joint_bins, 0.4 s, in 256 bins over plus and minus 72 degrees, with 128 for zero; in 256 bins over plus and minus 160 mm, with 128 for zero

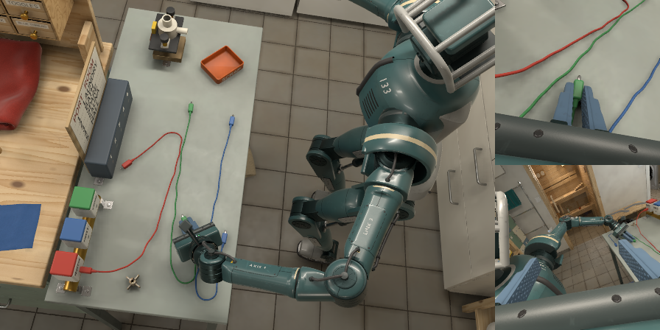R joints 66 31 -9 119 -58 79 5, 303 -81 1304, -14 98 -17, 98 11 -17, 110. L joints 73 85 -93 82 -35 46 -79, 485 459 896, 54 -55 -65, -71 -70 1, 13. Torso joints 373. Base. Camera 319 807 2098, 5 -43 -90, -95 -31 9

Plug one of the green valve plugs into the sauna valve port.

128 128 128 128 128 128 128 255 133 133 131 136 117 124 147 0 128 128 128 128
